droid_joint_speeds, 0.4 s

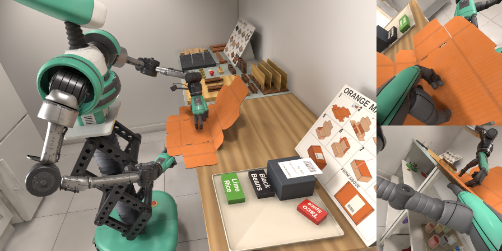R joints -31 37 -12 110 102 -36 -94, 263 -119 790, 23 42 -88, 41 78 48, 76, tips 122 1 31, 27 143 97, 6 40 64, -10 38 59, -21 38 55. L joints 50 34 -63 96 72 -70 -36, 428 47 902, -1 16 -99, -7 98 17, 50, tips 15 -13 124, 24 -77 125, 6 -79 125, -10 -41 66, -22 -39 59. Torso joints 349. Base. Camera 375 -978 1549, 0 84 -54, 99 -8 -12

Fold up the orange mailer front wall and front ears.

[0.01, -0.01, -0.01, -0.01, -0.01, 0.01, 0.01, 0.21, 0.000, 0.000, 0.000, 0.000, 0.000, 0.000, 0.000, 0.000, 0.000, 0.000, 0.000, 0.000, 0.000, 0.000, 0.000, 0.00, 0.00, 0.00, 0.00, 0.00, 0.00, 0.00, 0.42, 0.000, 0.000, 0.000, 0.001, -0.009, 0.001, 0.002, -0.003, 0.001, 0.000, 0.000, 0.000, 0.000, 0.000, 0.000, 0.000, 0.000, 0.000, 0.000]
